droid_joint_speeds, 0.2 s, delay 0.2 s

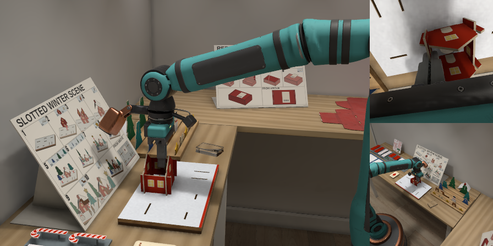R joints -4 -4 113 0 71 -10, 603 41 76, 0 1 -100, -25 97 1, 2. Base. Camera 104 933 548, 41 -85 -33, -90 -43 0

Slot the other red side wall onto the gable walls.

[0.01, 0.00, 0.00, 0.00, -0.01, -0.01, 1.00, 0.000, 0.000, 0.00]
